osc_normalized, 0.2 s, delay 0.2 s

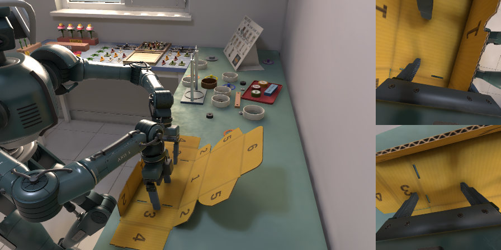R 516 -78 780, 13 -1 -99, 2 100 0, 105. L 472 82 776, 3 -29 -96, -100 1 -3, 86. Base. Camera 721 -722 1415, -16 84 -51, 98 19 0

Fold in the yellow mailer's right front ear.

[-0.097, -0.178, 0.041, 0.107, -0.026, -0.004, 0.07, 0.003, -0.001, 0.000, 0.000, 0.000, 0.000, -0.51, 0.000, 0.000, 0.000]
